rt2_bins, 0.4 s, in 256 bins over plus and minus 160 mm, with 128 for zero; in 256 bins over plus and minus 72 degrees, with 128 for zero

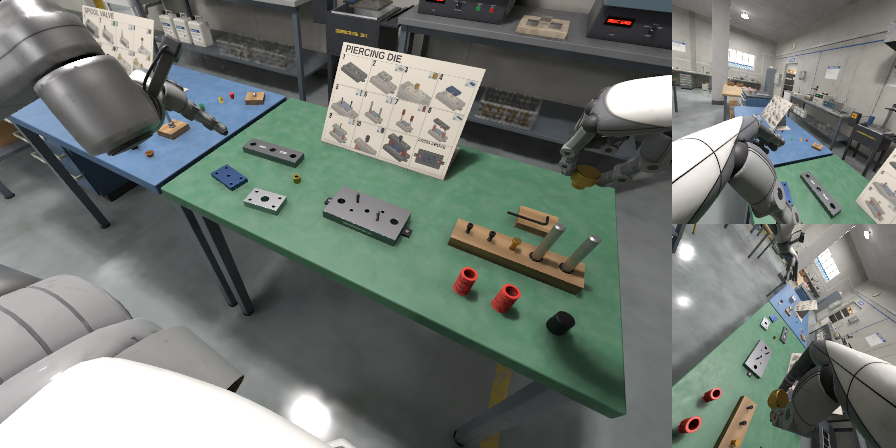R 560 -54 339, 32 2 -95, 4 100 3, 13, tips 15 28 134, 17 66 136, 7 49 68, -11 46 61. L 413 514 330, 75 6 -66, -7 -98 -18, 104, tips 9 10 133, 25 -112 135, 6 -113 135, -11 -113 131. Base. Head 33 48. Camera 121 44 587, 56 37 -74, 54 -84 0

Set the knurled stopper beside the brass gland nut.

0 128 128 128 128 128 128 255 128 128 128 128 128 128 128 128 128 128 128 128 128 128 128 128 128 128 0 128 128 128 128 128 128 128 128 128 128 128 128 129 210 128 128 128
